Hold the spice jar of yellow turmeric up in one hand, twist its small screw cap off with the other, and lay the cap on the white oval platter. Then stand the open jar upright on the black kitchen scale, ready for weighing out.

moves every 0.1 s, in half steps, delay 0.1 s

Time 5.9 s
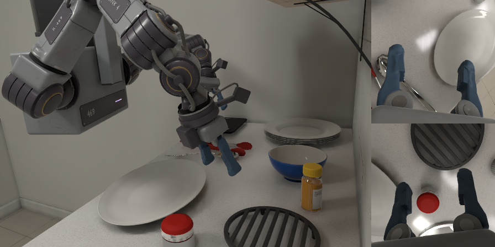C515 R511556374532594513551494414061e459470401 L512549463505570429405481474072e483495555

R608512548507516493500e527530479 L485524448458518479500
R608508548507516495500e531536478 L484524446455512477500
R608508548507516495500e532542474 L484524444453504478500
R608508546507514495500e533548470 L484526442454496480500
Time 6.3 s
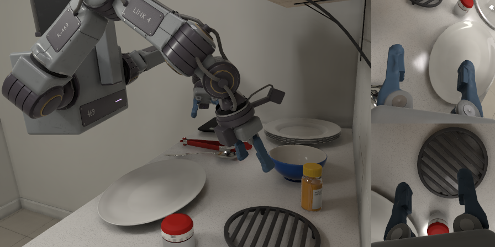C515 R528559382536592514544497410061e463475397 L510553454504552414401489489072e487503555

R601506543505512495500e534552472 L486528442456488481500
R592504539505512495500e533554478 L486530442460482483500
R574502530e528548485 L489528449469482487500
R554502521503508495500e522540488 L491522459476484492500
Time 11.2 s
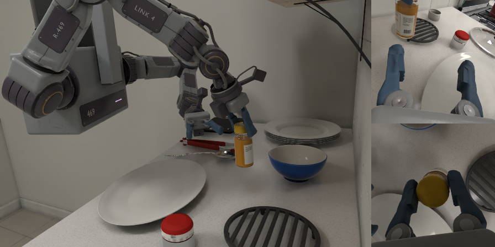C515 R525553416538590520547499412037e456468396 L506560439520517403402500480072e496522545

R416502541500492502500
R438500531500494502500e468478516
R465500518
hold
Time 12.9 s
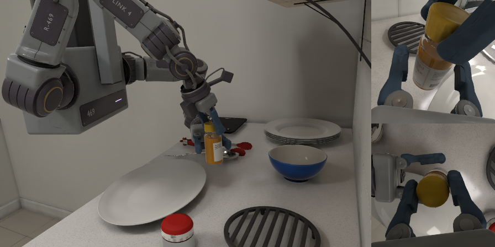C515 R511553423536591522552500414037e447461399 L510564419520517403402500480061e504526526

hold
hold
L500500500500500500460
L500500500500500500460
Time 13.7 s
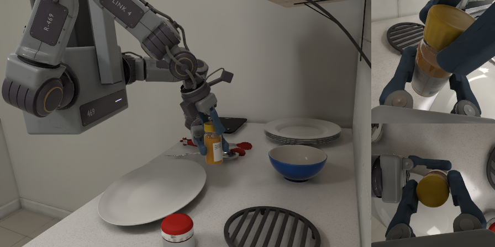C515 R510553423536591522552500414037e447461399 L510564418520517404402500480040e504527524

hold
hold
hold
hold
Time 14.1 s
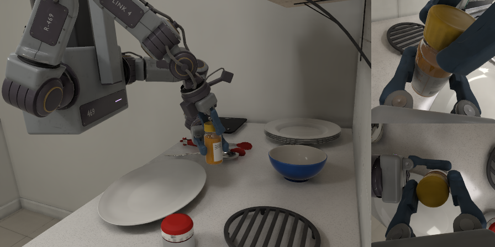C515 R510553423536591522552500414037e447461399 L510564418520517404402500480039e504527524

R500500500500500500513
hold
hold
hold
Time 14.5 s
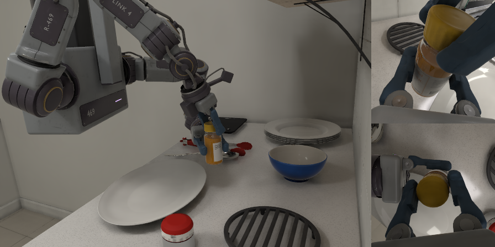C515 R511553423536591522552500414040e447461399 L510564418520517404402500480039e504527524

hold
hold
R500500500497500505500
R498500498492500514500
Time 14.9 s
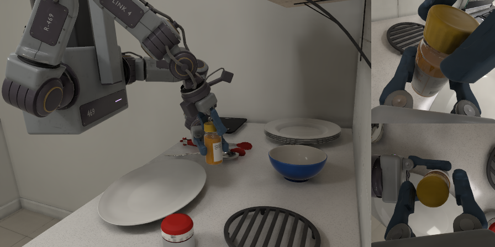C515 R510553423536591522552500414050e447461399 L510564418520517404402500480039e504527524

R498500498486500523500
R497500496481500530500
R495498497478500534500e523514524
R495498497478500536500
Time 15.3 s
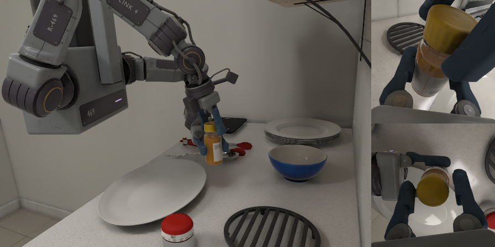C515 R510553423524596514552500415050e448462402 L510564418520517404402500480039e504527524

R493498497480500536500e531522513
R495498497481500532500e531524513
R496498499486500525500
R498498500
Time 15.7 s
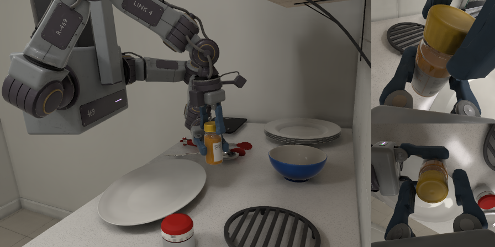C515 R509553422504600503552500415050e453465405 L510564418520517404402500480039e504527524

hold
hold
hold
R500500500500500500460
R500500500500500500460
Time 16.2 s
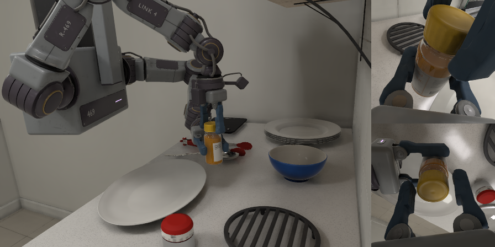C515 R509553422500600500552500415050e455467406 L510564418520517404402500480039e504527524

R500500500500500500460
R500500500500500500460
R500500500500500500460
R500500500500500500490
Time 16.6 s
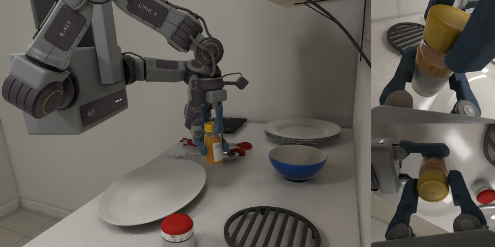C515 R509553422500600500552500415038e455467406 L510564418520517404402500480039e504527524

R500500500500500500490
R500500500500500500490
R500500500500496500500
R500500500500482500500
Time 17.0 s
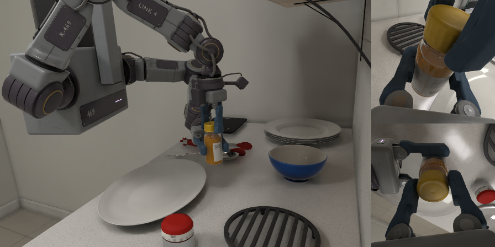C515 R509553422500600500552500415037e455467406 L510564418520517404402500480039e504527524

R500500500500460500500
R500500500500428500500
R500498500500402500500
R500498500500380498500
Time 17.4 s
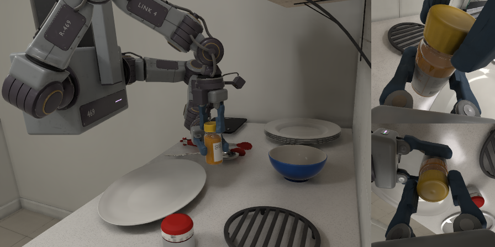C515 R509553422500600500572500430037e454466407 L510564418521517404402500479039e504527524

R502498500500368498500
R502500500500362498500e497498517
R502498500500360500500e499498506
R502498500500360498500e500498498
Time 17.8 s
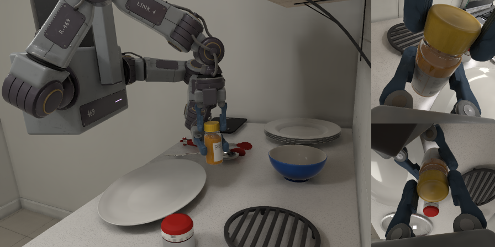C515 R509552422499600500600501498037e454466411 L510564418520517404402501480039e504527524

R502500500502360498500e499498496
R502500500502360498500e497498496
R502498500502358498500e498498498
R502498500504358497500e497498496
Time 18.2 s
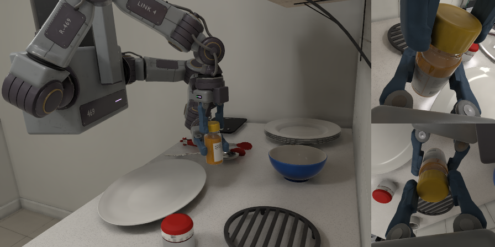C515 R509552422499600499570501571037e454466411 L510564418520518404402501480039e504526524

R500498502504358499500e497498496
R500498502504358499500e498498498
R500498502502358500500e498498498
R500498502502358500500e499500496
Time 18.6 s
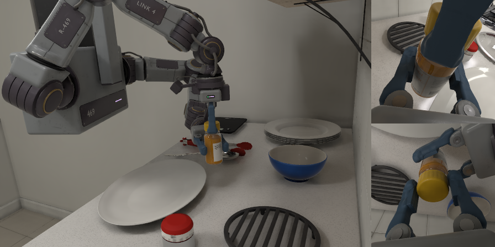C515 R509552422500600499495501600037e453466412 L510564418520518404402500480039e504526524

R500500502502360500500e501500496
R500498502502360502500e502500498
R500498502502360502500e502500498
R500498502502358502500e502500498
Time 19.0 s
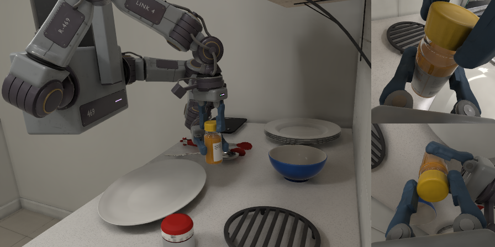C515 R509552422501600499424501565037e453466412 L510564418520518404402499480039e504526525

R500496502500358502500e501500496
R498496500500358502500
R498496500501358504500e500500500
R498496500501360504500e502500498
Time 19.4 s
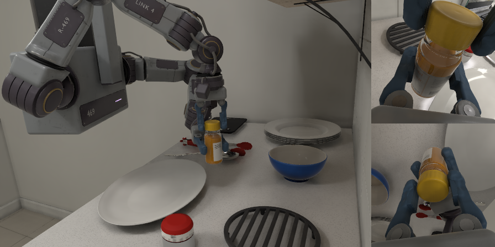C515 R509552422502600500401502489037e453465412 L510564418520517403402498480039e504527525

R500494502498364502500e501502496
R500494502498384502500
R500496500498410502500e498500502
R500498500500444500500
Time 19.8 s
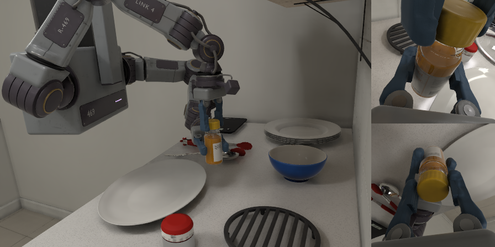C515 R509551422500600500434500424037e453465412 L510564418520517403402500480039e504527524

hold
hold
hold
hold
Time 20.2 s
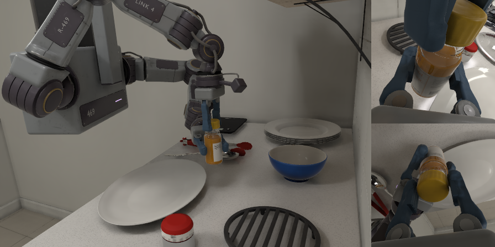C515 R509551422500600500449500414037e453465412 L510564418520517404402500480039e504527524

hold
hold
hold
hold
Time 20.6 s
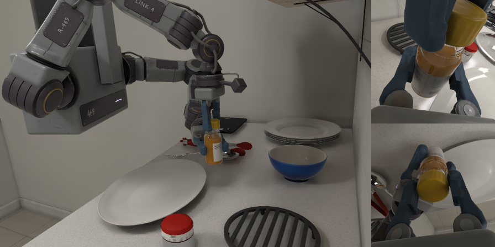C515 R509551422500600500449500414037e453465412 L510564418520517404402500480039e504527524

hold
hold
hold
hold
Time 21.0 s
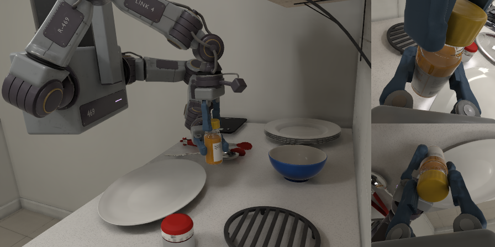C515 R509551422500600500449500414037e453465412 L510564418520517404402500480039e504527524

hold
hold
hold
hold
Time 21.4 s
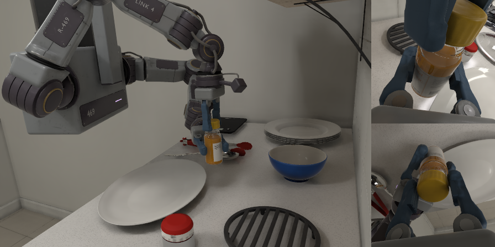C515 R509551422500600500449500414037e453465412 L510564418520517404402500480039e504527524

hold
hold
hold
hold
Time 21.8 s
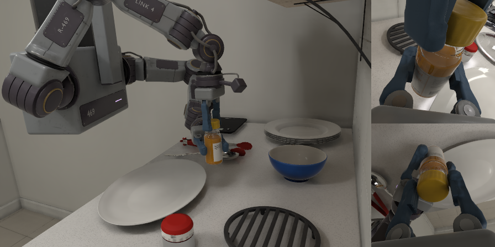C515 R509551422500600500449500414037e453465412 L510564418520517404402500480039e504527524

hold
hold
hold
hold
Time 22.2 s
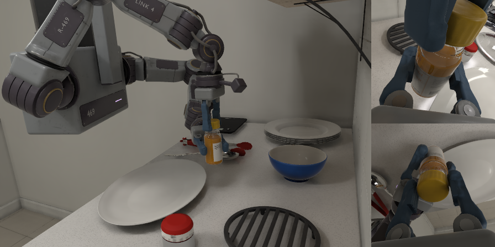C515 R509551422500600500449500414037e453465412 L510564418520517404402500480039e504527524

hold
hold
hold
hold
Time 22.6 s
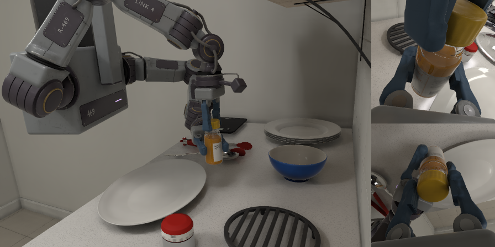C515 R509551422500600500449500414037e453465412 L510564418520517404402500480039e504527524

hold
hold
hold
hold
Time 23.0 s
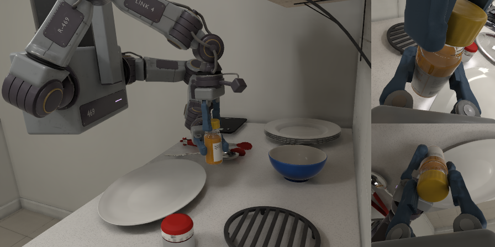C515 R509551422500600500449500414037e453465412 L510564418520517404402500480039e504527524

hold
hold
hold
hold
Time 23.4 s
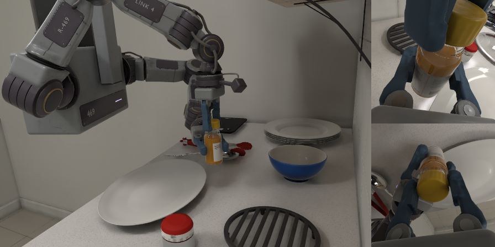C515 R509551422500600500449500414037e453465412 L510564418520517404402500480039e504527524

hold
hold
hold
hold
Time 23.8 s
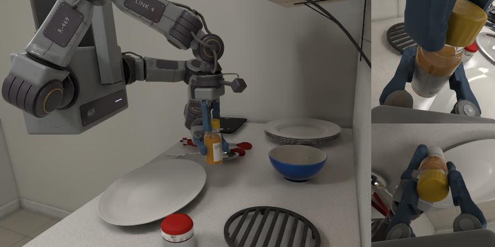C515 R509551422500600500449500414037e453465412 L510564418520517404402500480039e504527524

hold
hold
hold
hold
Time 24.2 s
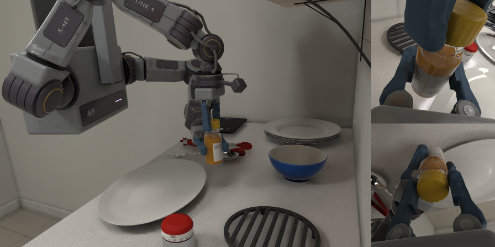C515 R509551422500600500449500414037e453465412 L510564418520517404402500480039e504527524

hold
hold
hold
hold
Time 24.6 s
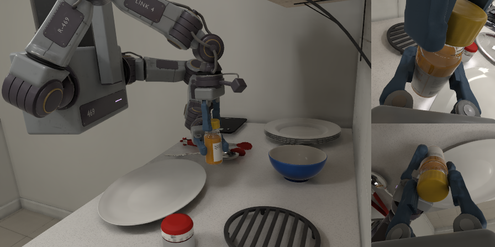C515 R509551422500600500449500414037e453465412 L510564418520517404402500480039e504527524

hold
hold
hold
hold
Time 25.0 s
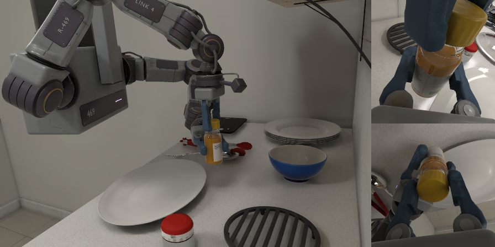C515 R509551422500600500449500414037e453465412 L510564418520517404402500480039e504527524

hold
hold
hold
hold
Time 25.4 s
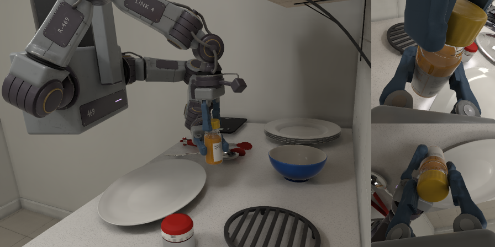C515 R509551422500600500449500414037e453465412 L510564418520517404402500480039e504527524

hold
hold
hold
hold
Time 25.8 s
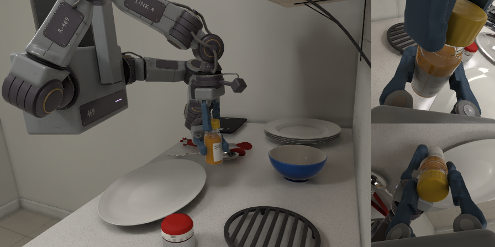C515 R509551422500600500449500414037e453465412 L510564418520517404402500480039e504527524

hold
hold
hold
hold
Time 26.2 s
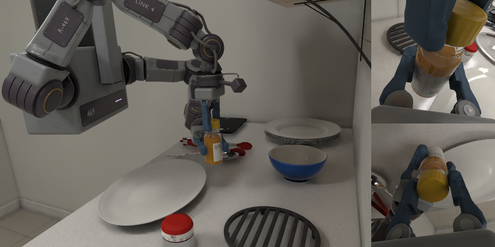C515 R509551422500600500449500414037e453465412 L510564418520517404402500480039e504527524

hold
hold
hold
hold
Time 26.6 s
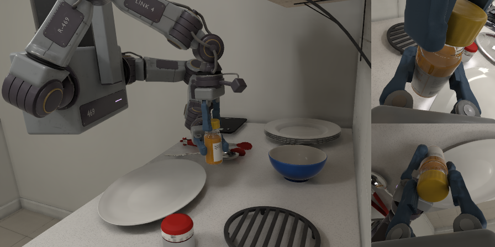C515 R509551422500600500449500414037e453465412 L510564418520517404402500480039e504527524

hold
hold
hold
hold
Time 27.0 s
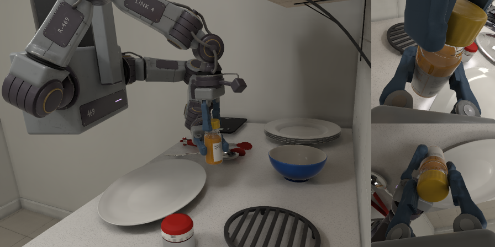C515 R509551422500600500449500414037e453465412 L510564418520517404402500480039e504527524

hold
hold
hold
R500478500
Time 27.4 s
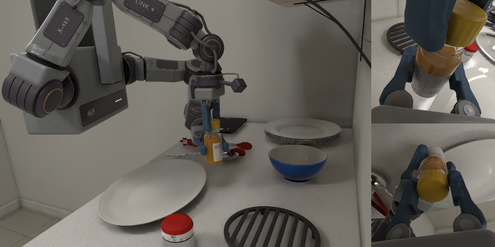C515 R509551422500600500449500414037e453465412 L510564418520517404402500480039e504527524

R494460499
R465458500
R431478502 L501500504
R403516503e442466484 L504500524500496500500
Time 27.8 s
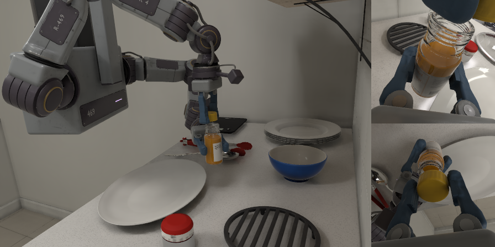C515 R506545422501600500449500414037e449463412 L510564418520517404402500480039e504527524

R391548503e458476471 L509500549500490500500
R393578503e484490468 L517500582500482500500
R401594503e505502483 L523500610500476500500
R409606502e530514489 L526500627500468500500
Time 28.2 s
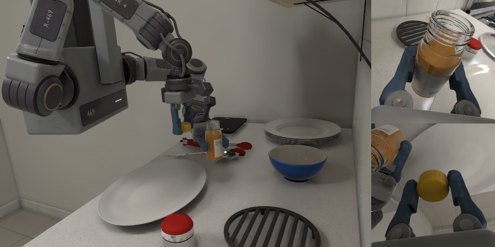C515 R489554423501600500449501414037e442458408 L512564427526517405404500474039e503526530

R415610503e550526493 L528500637500464500500
R425616501e567540502 L529500639500460500500
R435618501e583558508 L531500641500458500500
R452614502e590572506 L531500643500454500500
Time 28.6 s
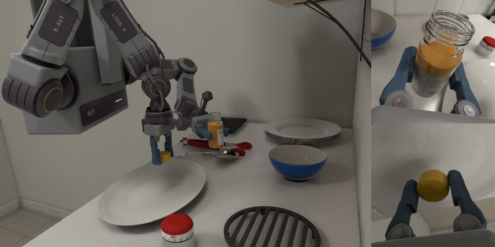C515 R475573423500600500449500414037e449462407 L516564450545518412411500455039e494526548

R466602502e587580499 L532500645500454500500
R482580499e570570494 L529500643500452500500
R492558499e549556491 L529500643500450498500
R498538498e532538494 L529500643500450498500
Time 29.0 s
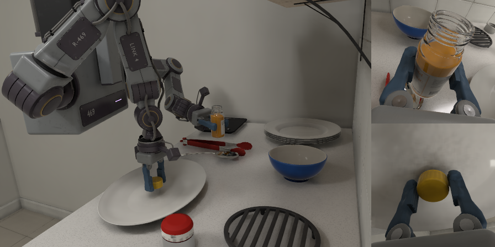C515 R470589423500600500449500414037e463475407 L521564474566518427426500433039e479526564

R500528500 L529500643500450498500
R500516500 L530500645500450500500
R500500500 L500500500500500500500
hold
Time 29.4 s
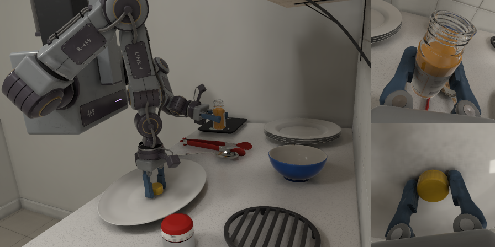C515 R470593423500600500449500414037e467479406 L525564497583518448447500415039e464524572

hold
hold
hold
hold
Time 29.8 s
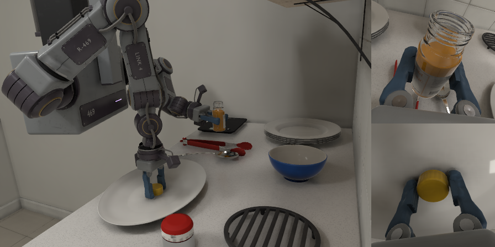C515 R470593423500600500449500414037e467479407 L524564488578518440439500421039e468525570

hold
hold
hold
hold
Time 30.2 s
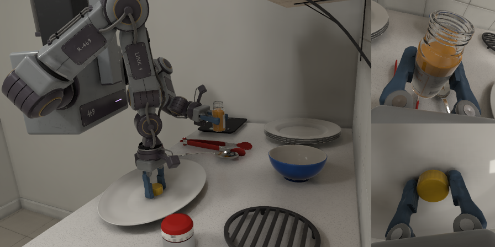C515 R470593423500600500449500414037e467479407 L524564488578517440439500421039e468525570

hold
hold
hold
hold
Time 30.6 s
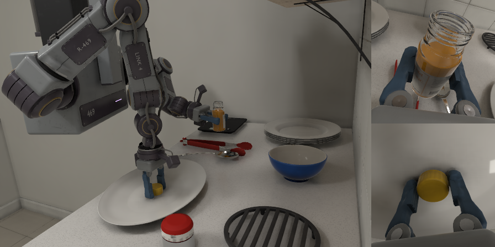C515 R470593423500600500449500414037e467479407 L524564488578517440439500421039e468525570

hold
hold
hold
hold
